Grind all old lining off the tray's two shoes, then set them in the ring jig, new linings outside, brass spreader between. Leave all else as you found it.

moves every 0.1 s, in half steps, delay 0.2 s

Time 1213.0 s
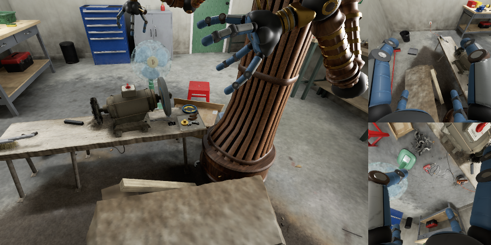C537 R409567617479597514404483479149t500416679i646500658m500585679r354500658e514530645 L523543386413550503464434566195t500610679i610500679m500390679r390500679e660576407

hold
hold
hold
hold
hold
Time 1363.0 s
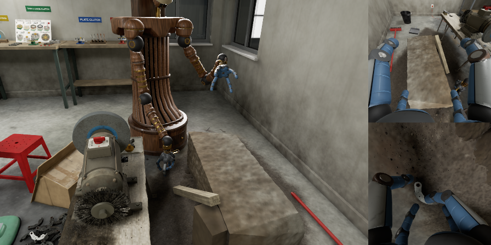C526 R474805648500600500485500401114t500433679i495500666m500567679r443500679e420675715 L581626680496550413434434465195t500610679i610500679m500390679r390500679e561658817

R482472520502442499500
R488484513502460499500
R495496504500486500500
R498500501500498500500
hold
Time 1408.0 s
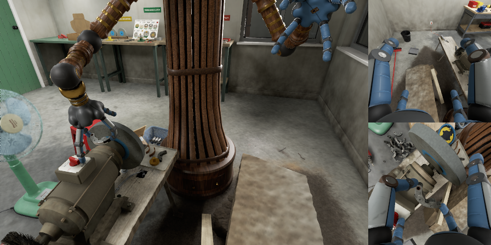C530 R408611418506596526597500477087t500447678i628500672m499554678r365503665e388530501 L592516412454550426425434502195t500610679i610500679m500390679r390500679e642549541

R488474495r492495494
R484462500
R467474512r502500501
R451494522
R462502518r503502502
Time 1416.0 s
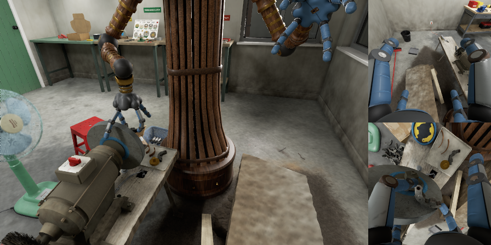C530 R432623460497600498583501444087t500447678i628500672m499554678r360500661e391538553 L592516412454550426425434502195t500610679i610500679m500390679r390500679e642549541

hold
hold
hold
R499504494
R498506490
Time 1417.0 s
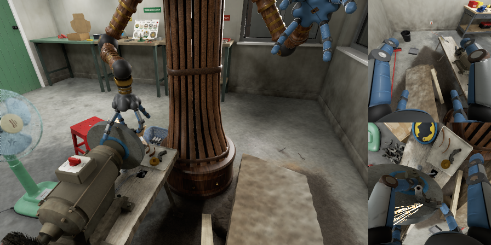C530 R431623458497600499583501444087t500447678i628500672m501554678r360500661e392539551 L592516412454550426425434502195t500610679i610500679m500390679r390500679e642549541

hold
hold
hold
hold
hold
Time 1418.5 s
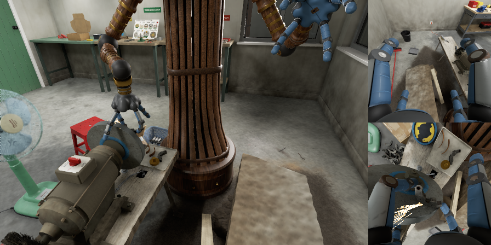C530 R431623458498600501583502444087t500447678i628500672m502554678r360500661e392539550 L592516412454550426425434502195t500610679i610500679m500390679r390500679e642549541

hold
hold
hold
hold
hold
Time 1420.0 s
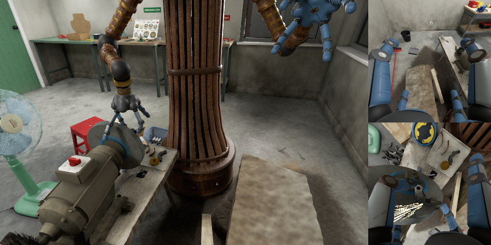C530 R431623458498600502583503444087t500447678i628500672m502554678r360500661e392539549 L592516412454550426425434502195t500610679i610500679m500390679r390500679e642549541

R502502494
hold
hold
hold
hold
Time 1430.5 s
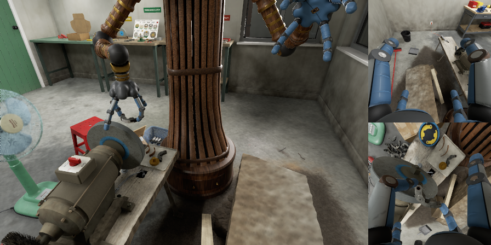C530 R426604455501600507593502464087t500447678i628500672m499554678r360500661e383532543 L592516412454550426425434502195t500610679i610500679m500390679r390500679e642549541

R447498410515486494500
R466516400515496497500
R475524402514500499500
R483532429
R491538461502500501500
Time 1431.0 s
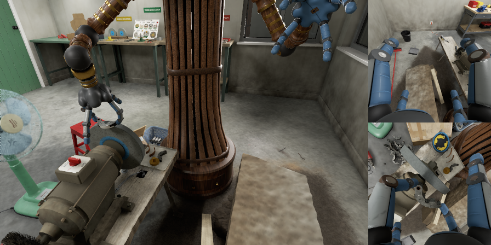C530 R412603433506597524597499478087t500447678i628500672m499554678r360500661e379525513 L592516412454550426425434502195t500610679i610500679m500390679r390500679e642549541

R500536482
R504528485
R507516479
R507506472
R501502470
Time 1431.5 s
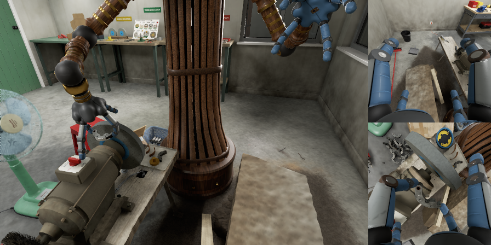C530 R411611425506596526597499478087t500447678i628500672m499554678r361500661e382526505 L592516412454550426425434502195t500610679i610500679m500390679r390500679e642549541

R495500468r497501497
R489502470r492502494
R482502472r486501491
R481498479r485500490
R485488487r488497492
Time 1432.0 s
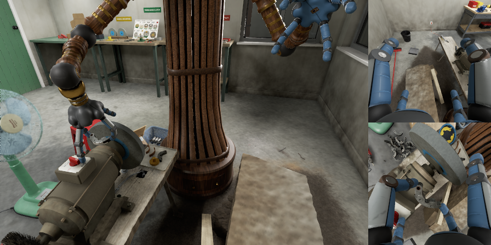C530 R409611419506597525598499478087t500447678i628500672m499554678r370502667e383524499 L592516412454550426425434502195t500610679i610500679m500390679r390500679e642549541

R488472495r492496494
R483460502
R466474513r501500500
R452496520
R464504515
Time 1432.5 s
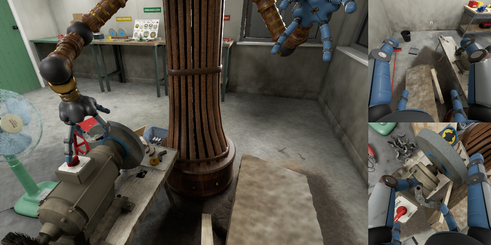C530 R403604418506597525598500478087t500447678i628500672m499554678r358499659e380520500 L592516412454550426425434502195t500610679i610500679m500390679r390500679e642549541

R489502504
hold
hold
hold
hold
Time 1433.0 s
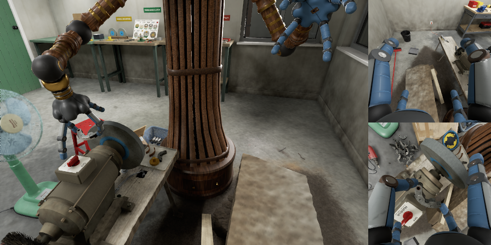C530 R398605420506597525597500478087t500447678i628500672m499554678r361500661e378520503 L592516412454550426425434502195t500610679i610500679m500390679r390500679e642549541

hold
hold
hold
hold
hold
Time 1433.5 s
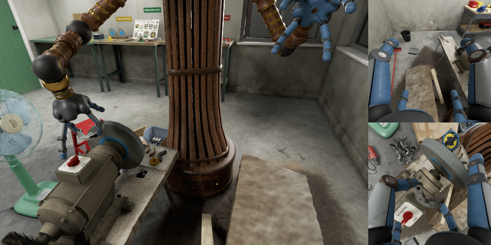C530 R398605420506597525597500478087t500447678i628500672m499554678r361500661e378520503 L592516412454550426425434502195t500610679i610500679m500390679r390500679e642549541

hold
R503518500
R503534500
R508532494
R511518486
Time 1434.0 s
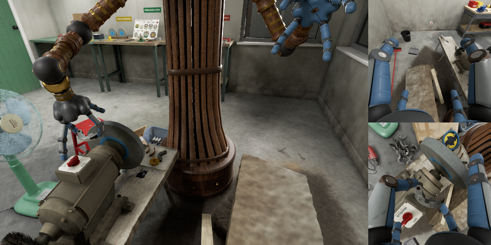C530 R398608421506597525597500478087t500447678i628500672m499554678r361500661e379521503 L592516412454550426425434502195t500610679i610500679m500390679r390500679e642549541

R518508484
R524504483
R530502486r497505498
R533502491r495509497
R537502496r494510497
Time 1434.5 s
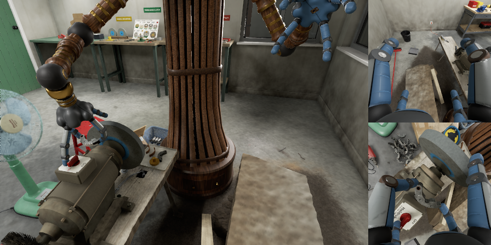C530 R402611418506597525597501475087t500447678i628500672m499554678r363494662e381522499 L591516412454550426425434502195t500610679i610500679m500390679r390500679e642549541

R541500500r494510497
R536496504r497509498
R522490508
R507472504r503498502
R498454496r504497502
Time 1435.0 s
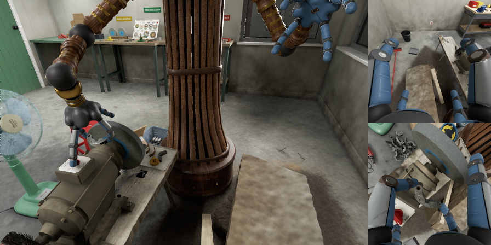C530 R409610418506597525597500477087t500447678i628500672m499554678r356503658e382523499 L592516412454550426425434502195t500610679i610500679m500390679r390500679e642549542

R497466495
hold
R501500498
hold
hold
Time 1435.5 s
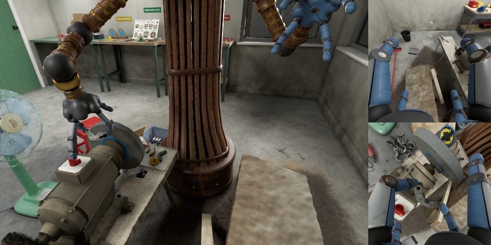C530 R408603418506597525597500478087t500447678i628500672m499554678r361500661e381521499 L592516412454550426425434502195t500610679i610500679m500390679r390500679e642549541

hold
hold
R513494550496500502500e476500561
R527488603490500502500e467508618
R532484625487500503500e474514645
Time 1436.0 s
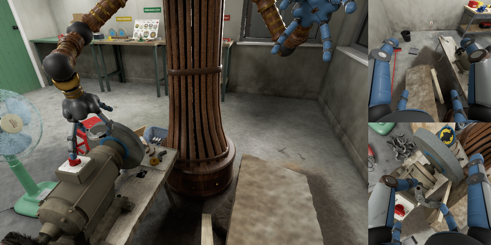C530 R409603422505597524597500478087t500447678i628500672m499554678r361500661e379521503 L592516412454550426425434502195t500610679i610500679m500390679r390500679e642549541

R533484623487500503500e484512642
R510496614489494501500
R477512603488484498500
R444526586490476497500e505492642
R422534566490470497500e535516637
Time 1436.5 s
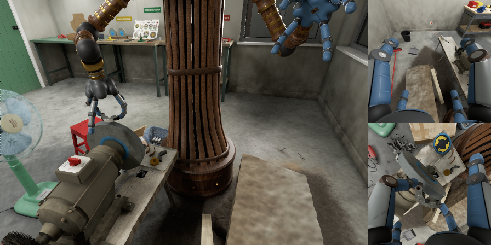C530 R412601453503599511599499483087t500447678i628500672m499554678r361500661e374521541 L592516412454550426425434502195t500610679i610500679m500390679r390500679e642549541

R413538555488468498500e555530625
R411540554487468500500e552518610
R419544548487470500500e540506590
R437548539489472501500e539508569
R479550516493482502500e533518535
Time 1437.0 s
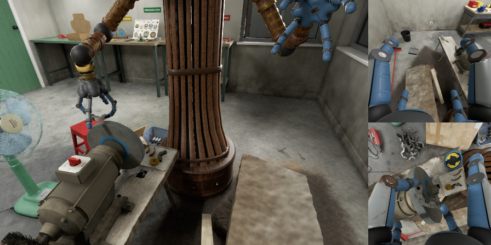C530 R389611469504600500599496513087t500447678i628500672m499554678r361500661e385526571 L592516412454550426425434502195t500610679i610500679m500390679r390500679e642549541

R521548494
R538540482
R532530483
R520516488
hold
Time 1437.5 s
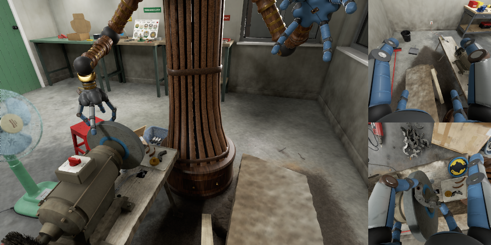C530 R390623469503600497598498521087t500447678i628500672m499554678r361500661e391532572 L592516412454550426425434502195t500610679i610500679m500390679r390500679e642549541

hold
hold
hold
hold
R502502494
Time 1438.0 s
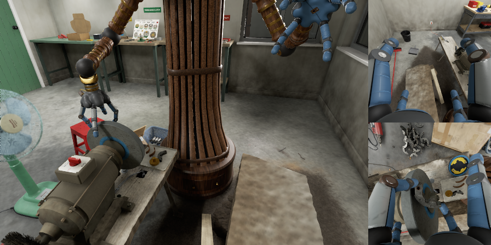C530 R391624469503600497598498521087t500447678i628500672m499554678r361500661e391532571 L592516412454550426425434502195t500610679i610500679m500390679r390500679e642549541

R503504490
R505504488
R502502491
R501504496
hold
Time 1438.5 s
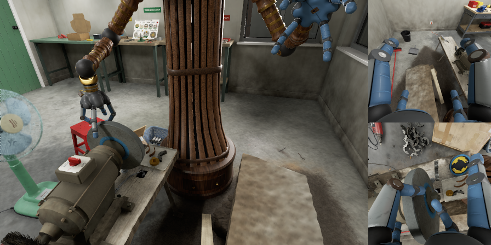C530 R392624467503600497598498521019t500475668i628500672m499514662r361500661e391533570 L592516412454550426425434502195t500610679i610500679m500390679r390500679e642549541

hold
hold
hold
hold
R503500505
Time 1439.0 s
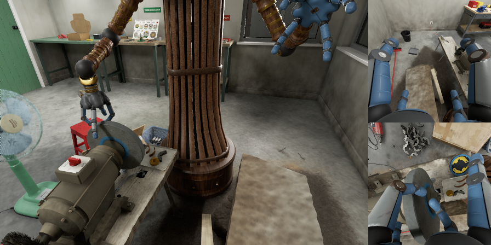C530 R391624467503600497598498521016t500476667i628500672m499512661r361500661e391533570 L592516412454550426425434502195t500610679i610500679m500390679r390500679e642549541

R503498513
R494492513
R485484511
R491488505
hold
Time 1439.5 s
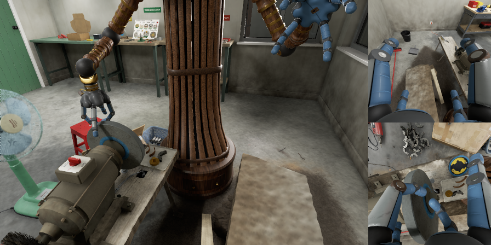C530 R389622470503600497598498520016t500476667i628500672m499512661r361500661e391531573 L592516412454550426425434502195t500610679i610500679m500390679r390500679e642549541

hold
hold
hold
hold
hold
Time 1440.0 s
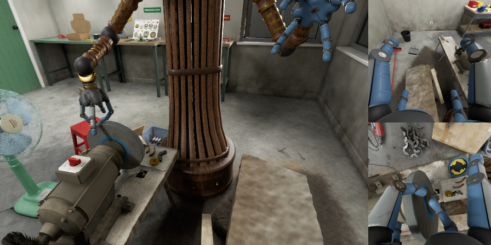C530 R390622470503600497598498521016t500476667i628500672m499512661r361500661e390531573 L592516412454550426425434502195t500610679i610500679m500390679r390500679e642549541

hold
hold
R487472510t500474509i517500487m500527513r496500499
R472442521500504500500t500462512i516500487m501552519
R466434532502520501500t500465509m501551516
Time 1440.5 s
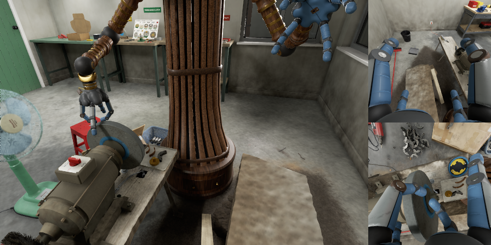C530 R387618471503600497598498520039t500464673i635500667m499523667r358500660e390530574 L592516412454550426425434502195t500610679i610500679m500390679r390500679e642549541

R467440537503538500500t500477503i507500494m501537507r497500498
R468450541504554498500t500488501
R472458544504566498500t500494499i502500498
R472462544504570501500t500496499
R474462544504570501500
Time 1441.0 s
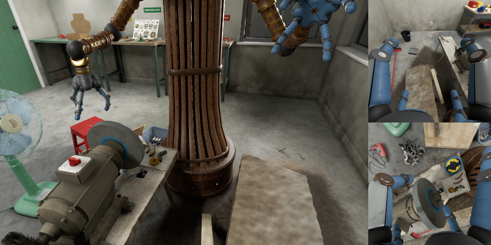C530 R379604481502600497598497481117t500432679i646500657m500569679r354500658e394528584 L592516412454550426425434502195t500610679i610500679m500390679r390500679e642549541

R474462544504570501500t500499500
R473462542504570501500i503500497e546526517
R472462544504568501500i503500497e545526511
R475464539504564501500i503500497e525510513
R485478524503540500500i503500497e505494512
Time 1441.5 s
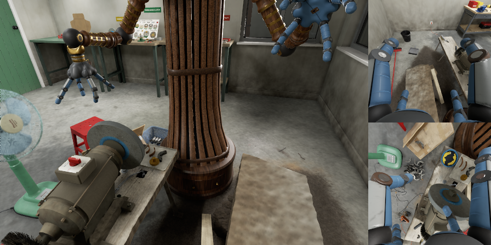C530 R371593493500600499565499424119t500430679i640500662m500569679r354500658e407535590 L592516412454550426425434502195t500610679i610500679m500390679r390500679e642549541

R496494507i506500495
R501502498502500501500
hold
hold
hold
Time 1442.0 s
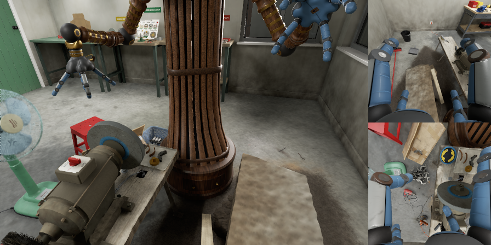C530 R369590497500600500551500414119t500430679i645500659m500569679r354500658e408534592 L592516412454550426425434502195t500610679i610500679m500390679r390500679e642549541

hold
hold
hold
hold
hold
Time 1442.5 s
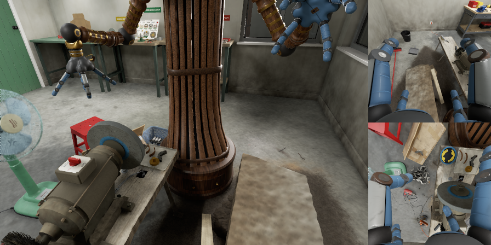C530 R369590497500600500551500414119t500430679i646500658m500569679r354500658e408534591 L592516412454550426425434502195t500610679i610500679m500390679r390500679e642549541

hold
hold
hold
hold
hold
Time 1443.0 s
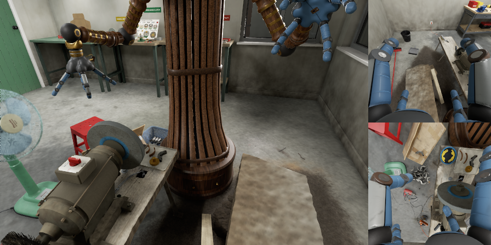C530 R369590497500600500551500414119t500430679i646500658m500569679r354500658e408534591 L592516412454550426425434502195t500610679i610500679m500390679r390500679e642549541

hold
hold
hold
hold
hold
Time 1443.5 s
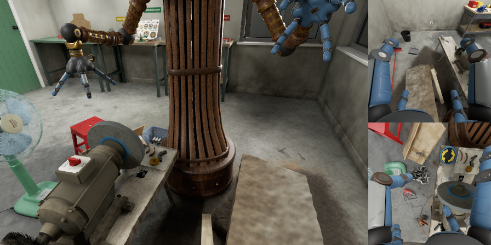C530 R369590497500600500551500414119t500430679i646500658m500569679r354500658e408534591 L592516412454550426425434502195t500610679i610500679m500390679r390500679e642549541

hold
hold
hold
hold
hold
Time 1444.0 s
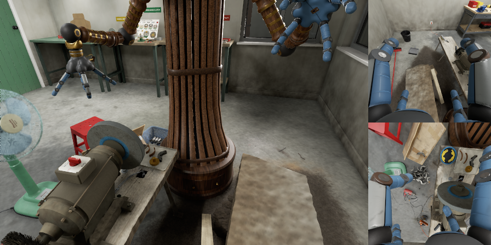C530 R369590497500600500551500414119t500430679i646500658m500569679r354500658e408534591 L592516412454550426425434502195t500610679i610500679m500390679r390500679e642549541

hold
hold
hold
hold
hold
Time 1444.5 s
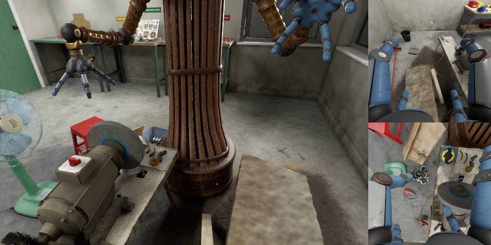C530 R369590497500600500551500414119t500430679i646500658m500569679r354500658e408534591 L592516412454550426425434502195t500610679i610500679m500390679r390500679e642549541

hold
hold
hold
hold
hold
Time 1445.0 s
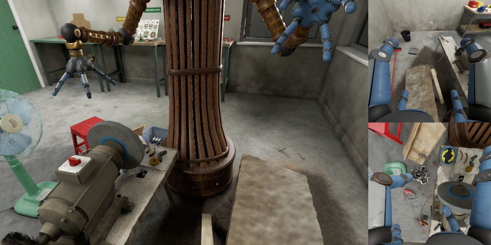C530 R369590497500600500551500414119t500430679i646500658m500569679r354500658e408534591 L592516412454550426425434502195t500610679i610500679m500390679r390500679e642549541

hold
hold
hold
hold
hold
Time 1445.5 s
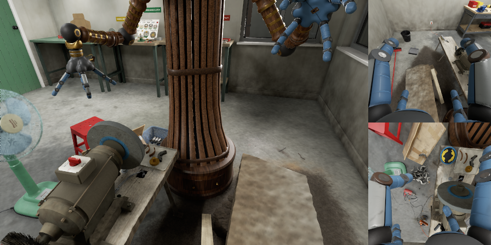C530 R369590497500600500551500414119t500430679i646500658m500569679r354500658e408534591 L592516412454550426425434502195t500610679i610500679m500390679r390500679e642549541

hold
hold
hold
hold
hold
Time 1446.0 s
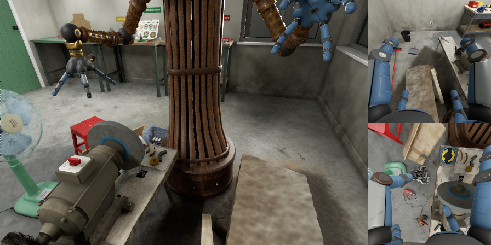C530 R369590497500600500551500414119t500430679i646500658m500569679r354500658e408534591 L592516412454550426425434502195t500610679i610500679m500390679r390500679e642549541

hold
hold
hold
hold
hold
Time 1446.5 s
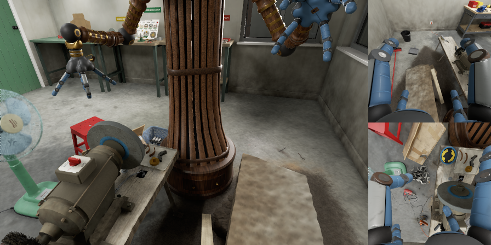C530 R369590497500600500551500414119t500430679i646500658m500569679r354500658e408534591 L592516412454550426425434502195t500610679i610500679m500390679r390500679e642549541

hold
hold
hold
hold
hold
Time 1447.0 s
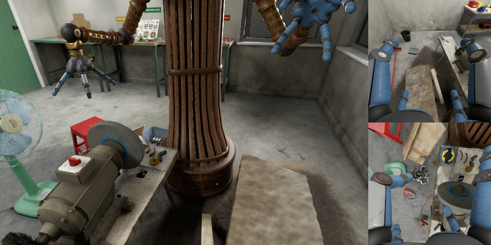C530 R369590497500600500551500414119t500430679i646500658m500569679r354500658e408534591 L592516412454550426425434502195t500610679i610500679m500390679r390500679e642549541

hold
hold
hold
hold
hold
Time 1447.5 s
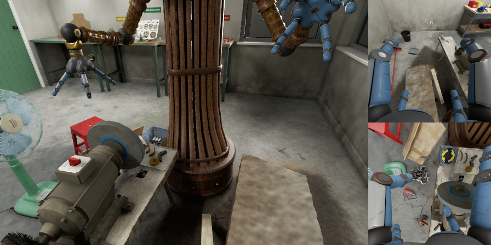C530 R369590497500600500551500414119t500430679i646500658m500569679r354500658e408534591 L592516412454550426425434502195t500610679i610500679m500390679r390500679e642549541

hold
hold
hold
hold
hold
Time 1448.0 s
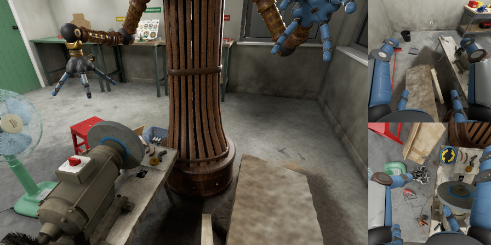C530 R369590497500600500551500414119t500430679i646500658m500569679r354500658e408534591 L592516412454550426425434502195t500610679i610500679m500390679r390500679e642549541

hold
hold
hold
hold
hold
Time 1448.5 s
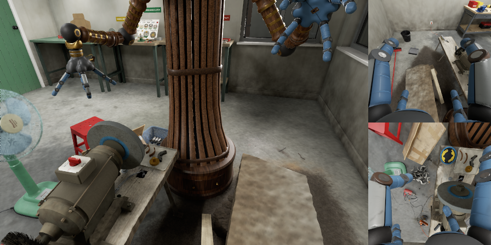C530 R369590497500600500551500414119t500430679i646500658m500569679r354500658e408534591 L592516412454550426425434502195t500610679i610500679m500390679r390500679e642549541

hold
hold
hold
hold
hold
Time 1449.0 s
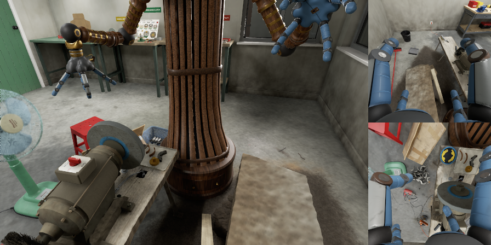C530 R369590497500600500551500414119t500430679i646500658m500569679r354500658e408534591 L592516412454550426425434502195t500610679i610500679m500390679r390500679e642549541

hold
hold
hold
hold
hold
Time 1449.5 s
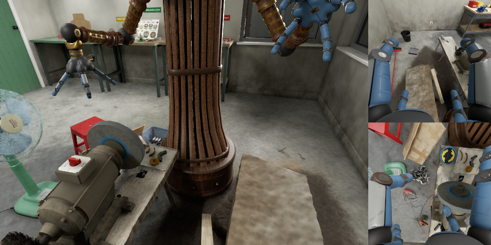C530 R369590497500600500551500414119t500430679i646500658m500569679r354500658e408534591 L592516412454550426425434502195t500610679i610500679m500390679r390500679e642549541

hold
hold
hold
hold
hold
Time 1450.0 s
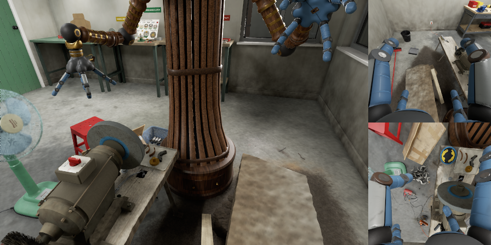C530 R369590497500600500551500414119t500430679i646500658m500569679r354500658e408534591 L592516412454550426425434502195t500610679i610500679m500390679r390500679e642549541

hold
hold
hold
hold
hold
